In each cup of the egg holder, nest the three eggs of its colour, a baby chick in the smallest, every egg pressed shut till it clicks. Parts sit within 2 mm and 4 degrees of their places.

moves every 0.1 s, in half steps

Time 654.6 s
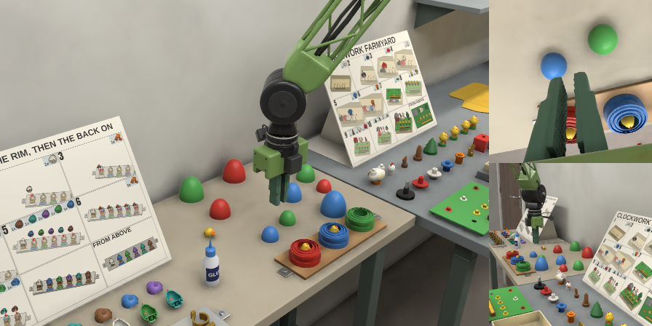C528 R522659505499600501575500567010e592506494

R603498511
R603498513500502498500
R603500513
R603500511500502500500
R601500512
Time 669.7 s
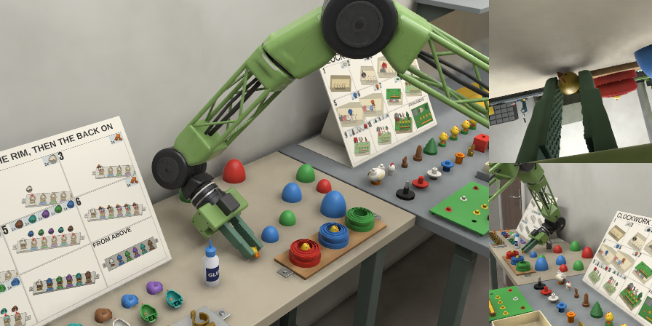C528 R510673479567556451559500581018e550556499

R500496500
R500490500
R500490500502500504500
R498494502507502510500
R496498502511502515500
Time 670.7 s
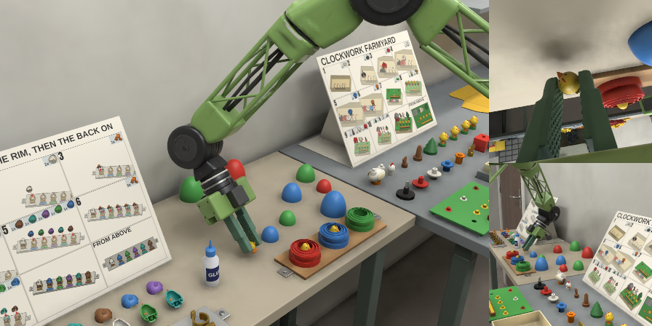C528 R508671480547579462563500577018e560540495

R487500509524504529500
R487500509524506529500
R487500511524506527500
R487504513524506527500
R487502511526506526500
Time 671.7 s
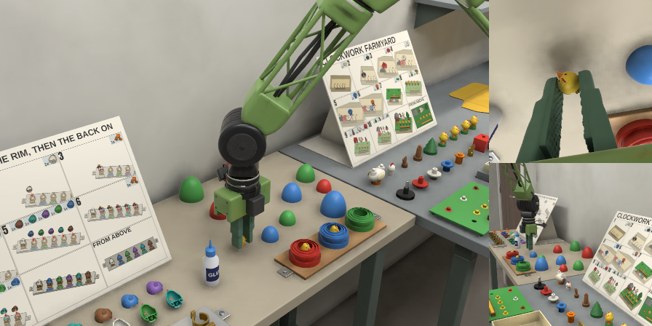C528 R500673487498600502571500570018e575520483

R489504511523504523500
R493504508521504521500
R494502506519504517500
R494502506519504515500
R495502508517504515500
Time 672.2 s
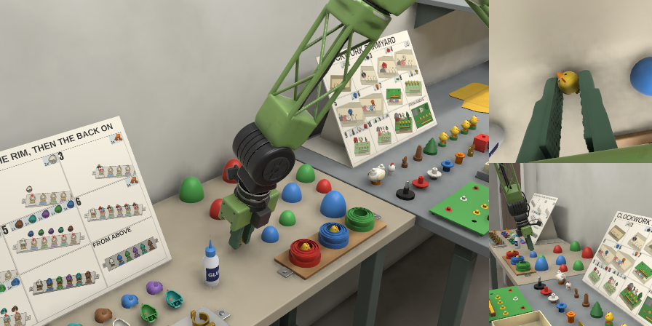C528 R498673489482596520574500568018e577518477

R494502506515504515500
R496502504517502515500
R496500504517502515500
R494500504515504513500
R496500504511504509500
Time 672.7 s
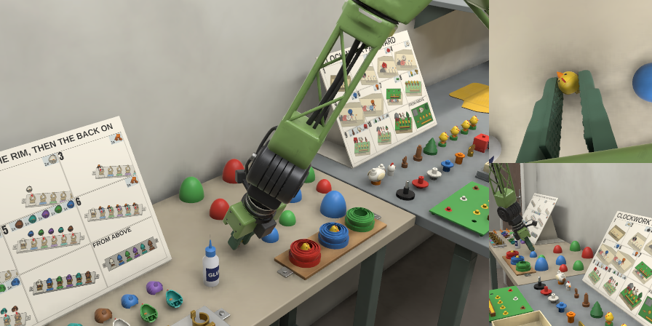C528 R497674490470589534575500566018e576519472

R496500502508502505500
R498500502504500504500
hold
hold
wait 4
R500502500
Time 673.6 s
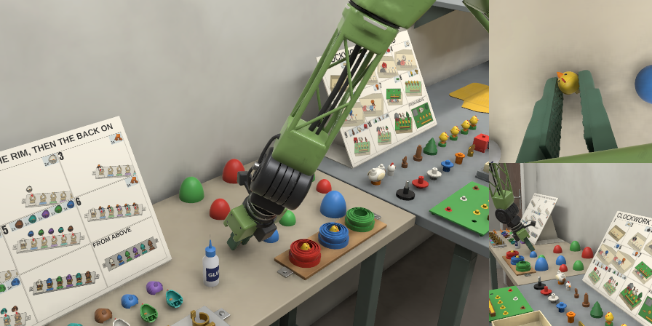C528 R496674491467586539576500565018e576520470

R500504500
R500506500
hold
R500502500
R500502500
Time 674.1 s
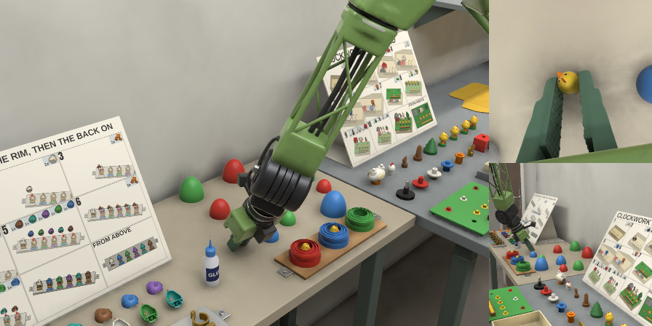C528 R496675491467586539576500565018e575520470

hold
hold
hold
R500500500500500500510
hold
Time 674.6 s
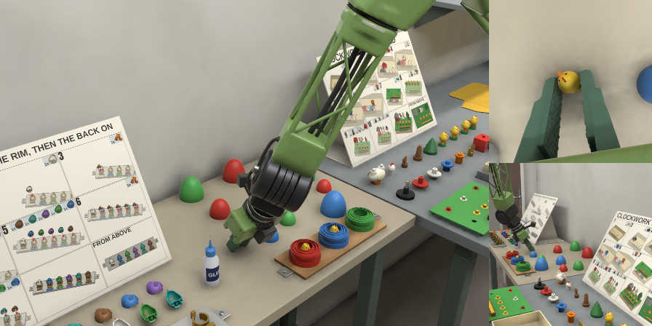C528 R496675491467586539576500565020e575520470

hold
hold
hold
R500496500496500496500
R502494500492500493500
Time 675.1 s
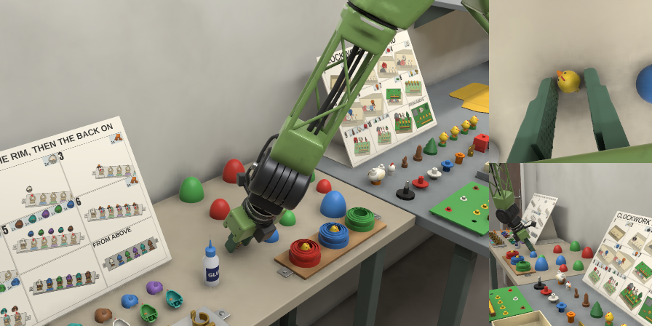C528 R497674491468587537576500565028e575520471

R502494500487498489500
R502496498485496487500
R502494498485496487500
R500494498485494485500
R500496500485490485500
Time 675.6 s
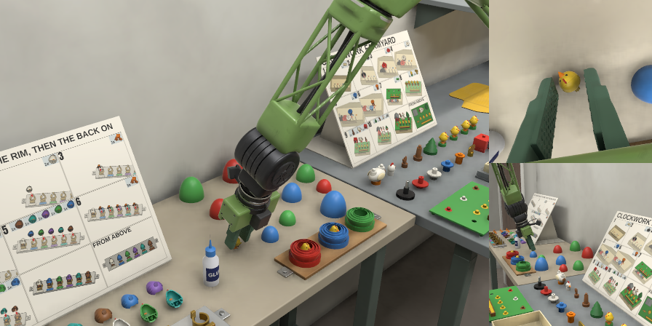C528 R497673491479595524573499568028e577518476

R502498500485488487500
R500496498487486489500
R500498498489486489500
R500500498489486489500
R500500498489486489500
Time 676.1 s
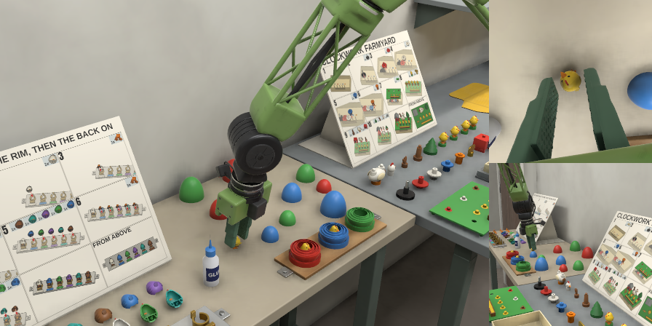C528 R497673490487599511564500577028e576519481

R502500500491484491500
R502500500493484490500
R502500500493484490500
R502502498493482490500
R502500498493474488500
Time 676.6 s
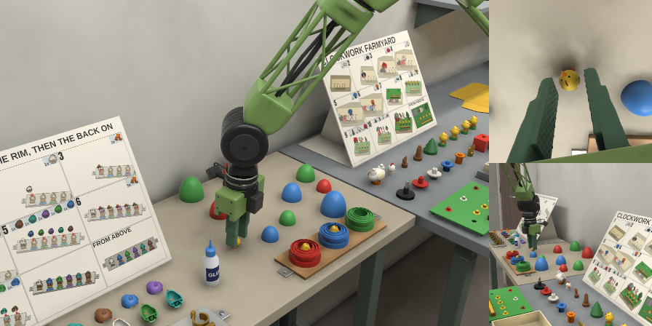C528 R498672490496600503550500587028e575520485

R500500500493468488500
R500502502496466492500
R500500500500470498500
R500498500500478500500
R500498500500488500500
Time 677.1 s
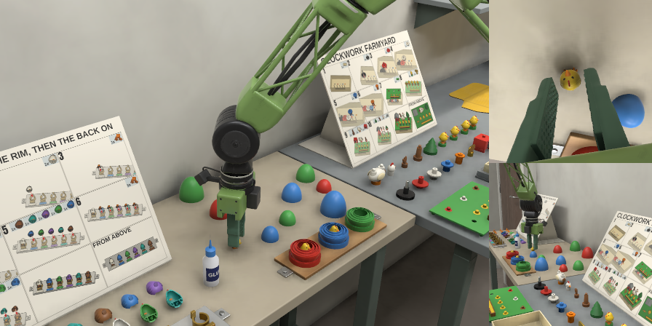C528 R498672490500600500525500597028e573522486

R500500500500496500500
R500500500500498500500
hold
R500500500
hold
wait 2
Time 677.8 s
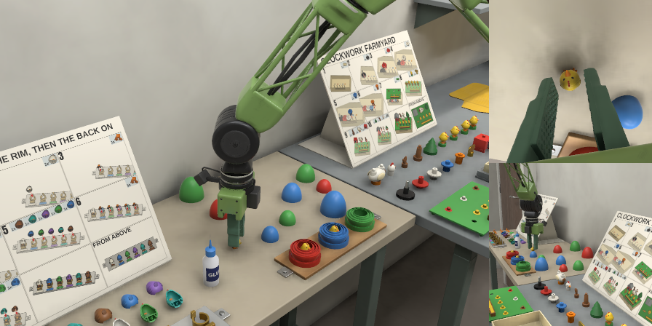C528 R498673490500600500524500597028e573522486

R500500500497508490500
R500500500495516482500
R500502500497512486500
hold
hold
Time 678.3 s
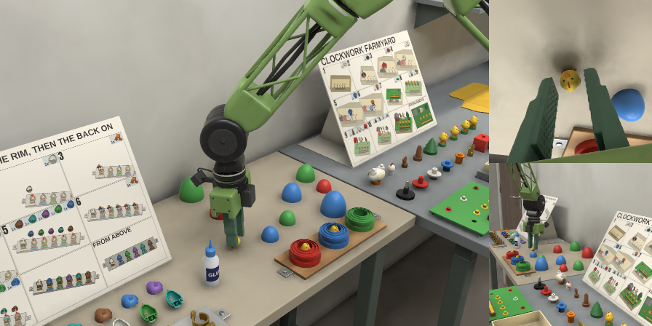C528 R498672490509600498531500595028e571525487

hold
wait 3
R500500500498500500484
hold
R500500500500500500500
hold
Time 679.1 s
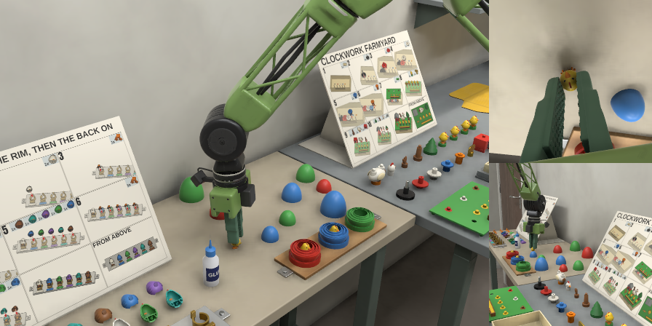C528 R498672490509600497531500595014e571525487

R500500500
R500498500
hold
R500498500
hold
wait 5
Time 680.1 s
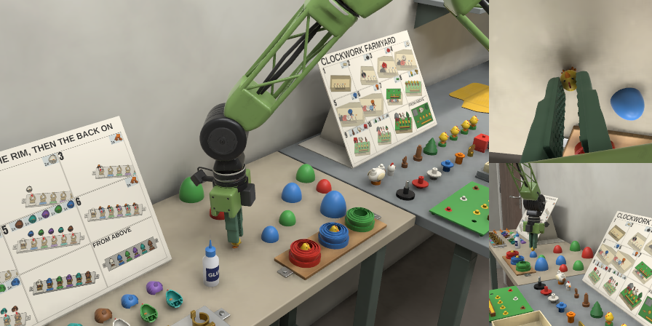C528 R498672490509600497531500595014e571525487

R500498500503500510500
R500498500505496518500
R502496500505480514500
R498500500502458506500
R500500500500438500500
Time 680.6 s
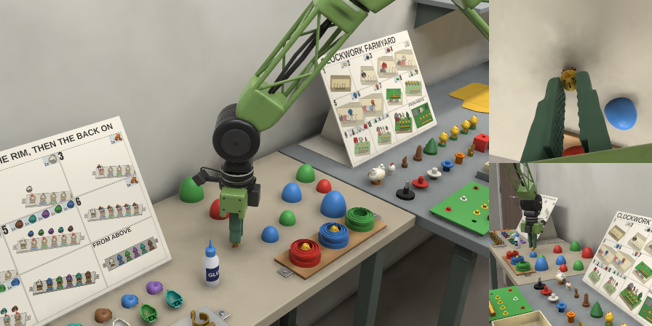C528 R498672490500600500515500599014e574521486

R500500500500426500500
R500500500500422500500
R500500500500422500500
R500500500500420500500
R500500500500420500500
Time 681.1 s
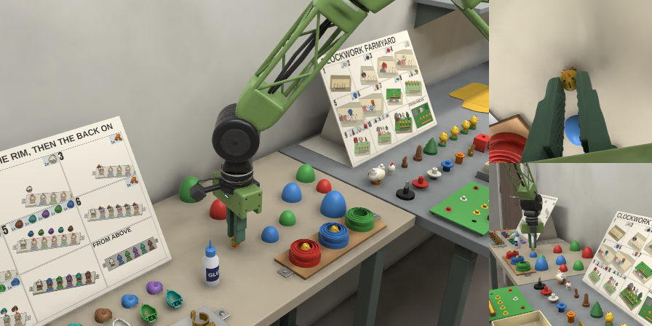C528 R498672490500600500445500583014e574522486

R500500500500420500500
R500500500500420500500
R500500500500422500500
R500500500500422500500
R500500500500420500500
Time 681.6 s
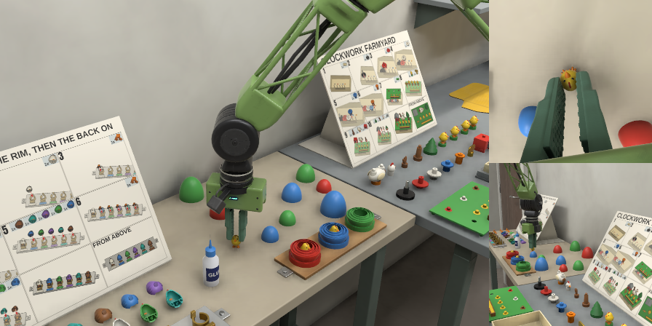C528 R498672490500600500401500514014e574522486

R500500500500420500500
R502500500500420500500
R500500500500420500500
R500500500500424500500
R500500500500440500500
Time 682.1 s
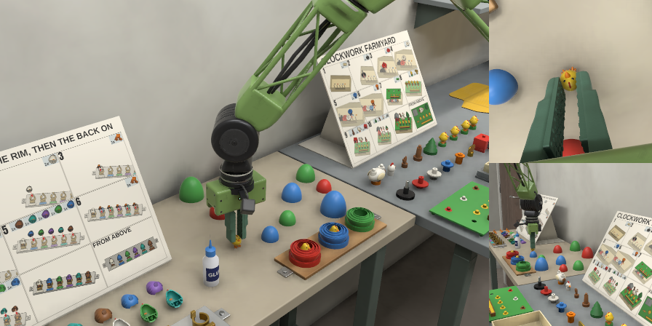C528 R498672490501600500417500444014e574522486

R500500500500460502500
R500500500500480502500
R500500500500494500500
hold
hold
hold
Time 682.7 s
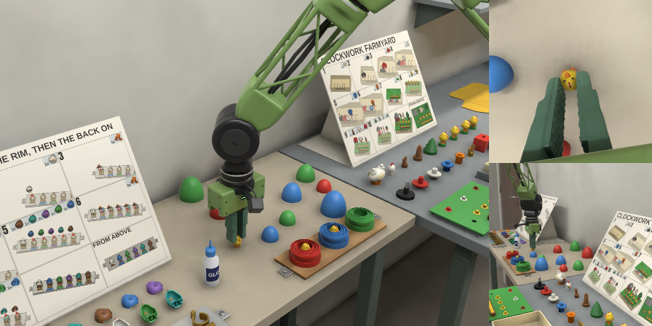C528 R498672490500600500426500433014e574522486

R500496500
R500492500
R502484500
R504478502
R514470505
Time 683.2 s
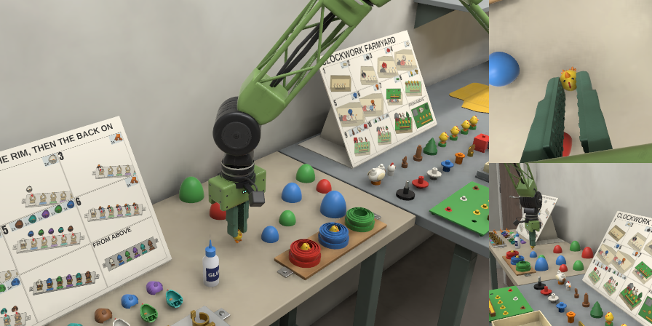C528 R498668490500600500426500433014e576520486

R527466508
R547466513
R565470520
R584478525
R598484528
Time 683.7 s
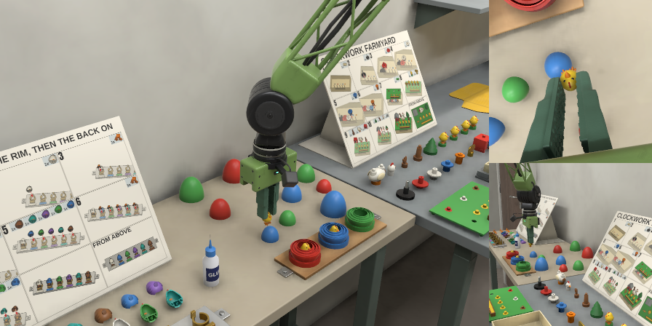C528 R516660495500600500426500433014e588509488

R604490529
R604494531
R604498531502500500500
R604500531
R604498529
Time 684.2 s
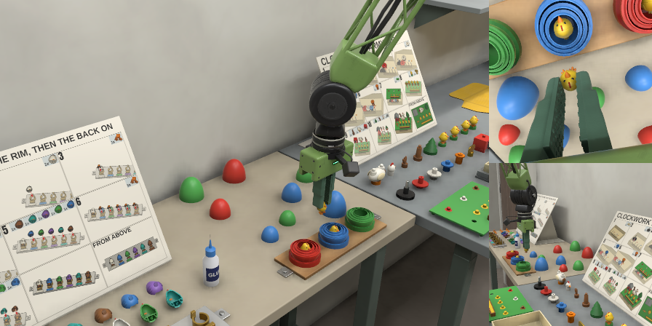C528 R545659503499600500425499433014e603497493

R602500530
R588500526
R567500520
R545500513500502498500
R527502508
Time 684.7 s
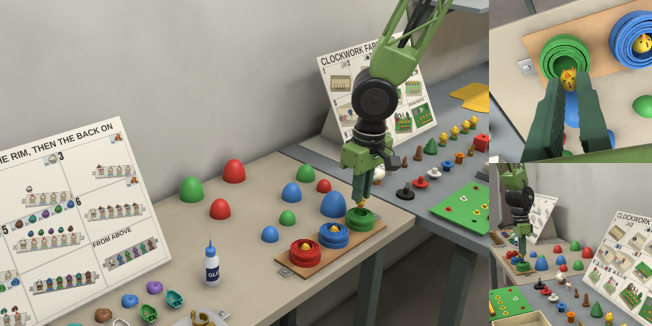C528 R564659509499600500425500434014e613492498

R510510503
R504518500
R500526500
R500530500
R500526500
